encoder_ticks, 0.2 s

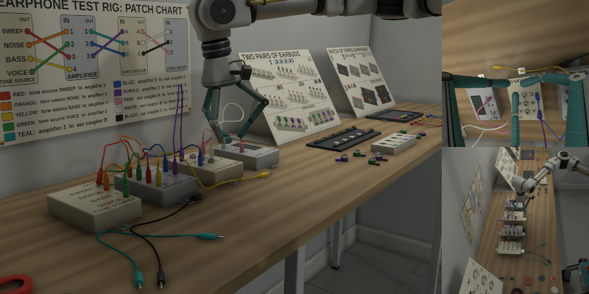R joints 108 36 -104 92 97 -93 6, 644 -225 76, -9 -16 -98, 66 73 -18, 22, tips 0 -18 168, 15 9 167, -15 9 167. Torso joints 258. Base. Camera 66 516 318, 62 -75 -25, -77 -64 0
3282,2461,866,3099,3156,987,2121,22,0,-18,168,15,9,167,-15,9,167,258,0,0,2048

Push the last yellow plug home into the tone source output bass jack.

3266,2494,855,3124,3119,994,1972,23,0,-18,168,15,9,167,-15,9,168,258,0,0,2048
